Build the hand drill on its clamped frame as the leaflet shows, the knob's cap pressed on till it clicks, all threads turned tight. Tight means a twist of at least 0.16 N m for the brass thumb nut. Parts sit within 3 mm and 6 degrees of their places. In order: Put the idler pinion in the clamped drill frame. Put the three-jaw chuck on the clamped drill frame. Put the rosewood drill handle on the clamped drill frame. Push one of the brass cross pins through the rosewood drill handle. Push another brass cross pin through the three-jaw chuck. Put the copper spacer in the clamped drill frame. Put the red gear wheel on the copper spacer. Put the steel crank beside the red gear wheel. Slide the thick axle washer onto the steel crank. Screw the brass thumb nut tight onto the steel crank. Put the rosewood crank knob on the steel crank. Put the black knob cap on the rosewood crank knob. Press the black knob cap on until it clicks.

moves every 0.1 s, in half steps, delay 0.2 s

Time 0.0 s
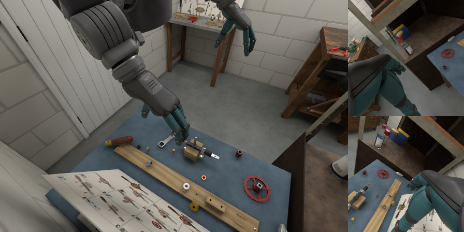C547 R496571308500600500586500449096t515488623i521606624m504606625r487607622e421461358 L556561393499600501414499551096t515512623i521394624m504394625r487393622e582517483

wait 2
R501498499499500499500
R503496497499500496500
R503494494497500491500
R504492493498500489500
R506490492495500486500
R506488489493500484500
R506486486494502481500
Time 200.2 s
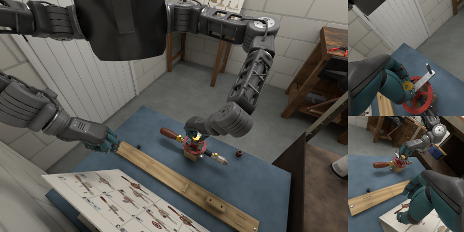C547 R448603310500600499600500506042t515518624i523576625m506576625r490540566e352519346 L525622335500600500571500429018t522469624i523436625m505438624r490458556e576548390

hold
Lt495484495i499509497m501507497
Lt498496499i500502499m500502499
Lt500501500i500498500m500498500
Lt500503500i500496500m500496500
Lt499506500i500493500m500493500r500501501
Lt496508500m501493500r500501505
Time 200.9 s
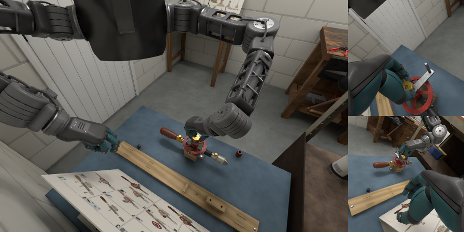C547 R448603311500600499600500506042t515518624i523576625m506576625r490540566e352519346 L525622335500600500570500428021t522471624i523434625m505436625r490457556e576548390

Lt495506500r500503506
Lt495503500r500502507
Lr500501505
Lt498500500r500500504
hold
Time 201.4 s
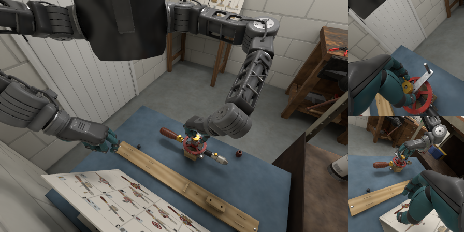C547 R448603311500600499600500506042t515518624i523576625m506576625r490540566e352519346 L525622336500600500570500428035t517479624i523428625m506428625r490460563e576548390

hold
R514500503e504508493 L500480500e501484501
R531500507e515512486 L508462500500498500500
R552500512 L540456496500490500500
R562500514 L572466496500480500500
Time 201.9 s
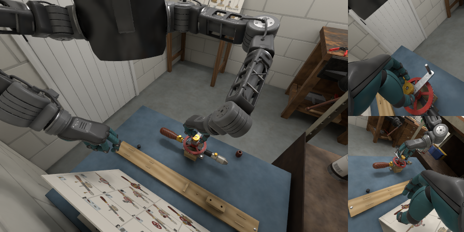C547 R449603311500600499600500506042t515518624i524576625m506576625r490540566e352520346 L525620335500600500570500428035t516479624i523428625m506428625r490460565e576547390

R556500513499498499500 L595486494500466500500e531496545
R542500510 L602508492500456500500e531504548
R521500505 L604528491500446500500e529514549
R507500502 L602538492500442500500e525516548
L598550494500442500500e521516543
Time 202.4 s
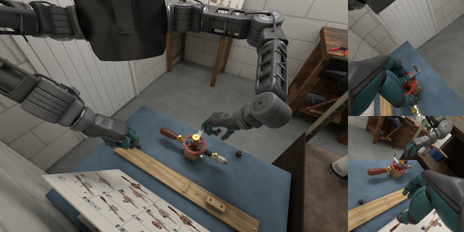C547 R463603314500600499600500507042t515518624i524576625m506576625r490540566e363518341 L548617334500600500589500454035t516479624i523428625m506428625r490460565e584546402

L591556495500448500500
L581564493500458500500
L568568494499468499500
L543562496499482499500
L520550498
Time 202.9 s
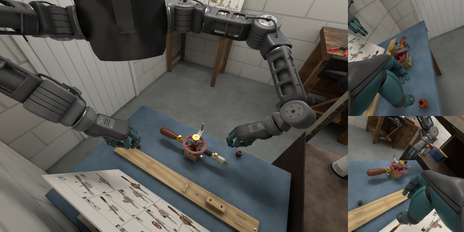C547 R463603314500600499600500507042t515518624i524576625m506576625r490540566e363518341 L569630332500600501600500493035t516479624i523428625m506428625r490460565e587551409

L506528497
hold
hold
hold
L500510500500498500500
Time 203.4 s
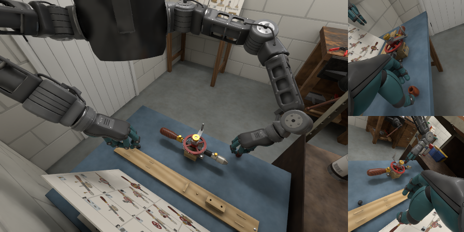C547 R463603314500600499600500507042t515518624i524576625m506576625r490540566e363518341 L574639332500600500600500498035t516479624i523428625m506428625r490460565e586555407

L501520501
L501526501e495502491
L500524500e495504491
L500520497
L500518500
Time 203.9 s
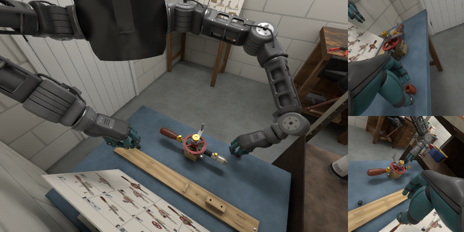C547 R463603314500600499600500507042t515518624i524576625m506576625r490540566e363518341 L574643332500600500600500499035t516479624i523428625m506428625r490460565e585556406

L500510500
hold
hold
Lt499496500i500504500m500504500
hold
hold
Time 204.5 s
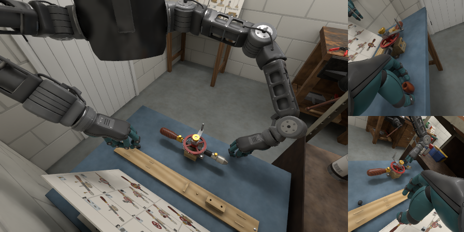C547 R463603314500600499600500507042t515518624i523576625m506576625r490540566e363518341 L574646332500600500600500499035t516479624i523428625m506428625r490460565e585558405

Lt500497500i500504500m500504500
Lt500497500
Li500504500m500504500
Lt500497500i500504500m500504500
Lt500497500i500504500
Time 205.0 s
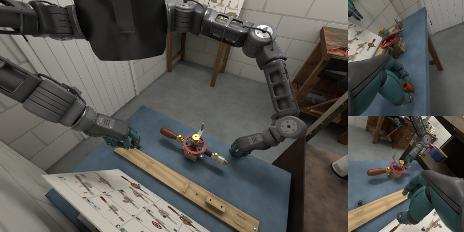C547 R463603314500600499600500507042t515518624i523576625m506576625r490540566e363518341 L574645332500600500600500499024t515473624i523434625m506434625r490460565e585558405

Lt500497500i500504500m501504500
Lt500502500i500499500m501504500
Lm500501500
Lt501493498i500503499m500501499
Lt501487497i499507498m499503498r500500497
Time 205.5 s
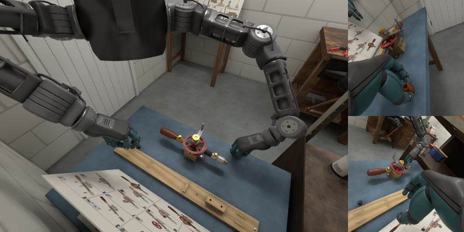C547 R463603314500600499600500507042t515518624i524576625m506576625r490540566e363518341 L574645332500600500600500499020t515473624i524437625m507439625r490460565e585558405

Lt501490498i499506499m500502499
Lt501491498m500503499
Lt501490498i499507498r500500497
hold
Li499508498m500504499r500500497
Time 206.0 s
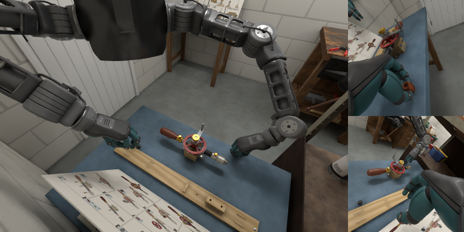C547 R463603314500600499600500507042t515518624i524576625m506576625r490540566e363518341 L574645332500600500600500499016t515469624i524437626m506440624r490460562e585558405

Lr500499497
L499496501
L496482501
L491464505500502500500t503489497r500499498
L474446513500508500500
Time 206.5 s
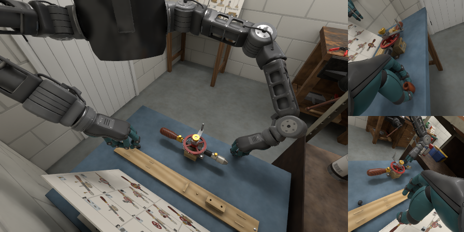C547 R462603314500600499600500507042t515518624i524576625m506576625r490540566e363518341 L573645332500600500600500499016t514470624i524438626m507440625r490459558e585558406

L457436521499514501500
L441432530499522501500t502489497r500499499e515466527
L434434534497528503500t502488497
L428434534497534503500t502487496i498509497m499504498
L425440537497536503500t502485496i498510497m499505498
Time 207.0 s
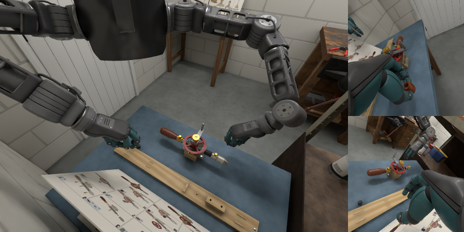C547 R463603314500600499600500507042t515518624i524576625m506576625r490540566e363518341 L562628338499600498599500484016t515470624i524438626m507441625r490457556e589550414

L424442538497536503500t502484495
L424446538498534504500m500505498
L424454538500526503500e499482501
L427466536500518503500e499482499
L444488528500510503500t502488497i499510497m500504499
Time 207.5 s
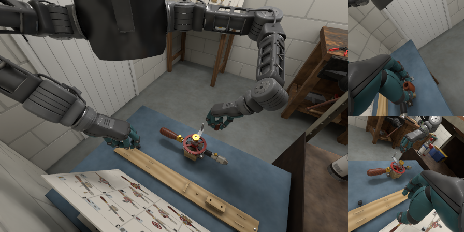C547 R463603314500600499600500507042t515518624i524576625m506576625r490540566e363518341 L542614347496600496590501456015t515469624i523437626m506441624r490457556e590545416

L465508516t502490497i499508497m500502499
L486512505
L496506501
hold
hold
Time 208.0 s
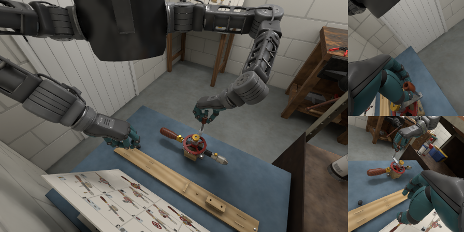C547 R463603314500600499600500507042t515518624i524576625m506576625r490540566e363519341 L533613351495600496587502452016t515470624i524438625m506441624r490457556e590545416

hold
L500502497
L500506497
L499510499
L500512500
L500512500
hold
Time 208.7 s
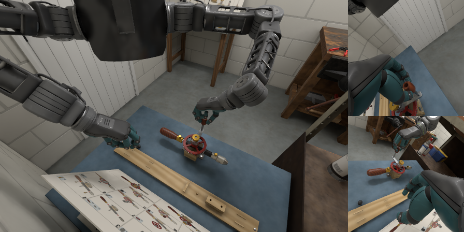C547 R463603314500600499600500507042t515518624i523576625m506576625r490540566e363519341 L533615351495600496588503452016t515470624i524437625m506441624r490457556e590545416

hold
hold
L499516499503500500500
L497530497
L496538496501500499500
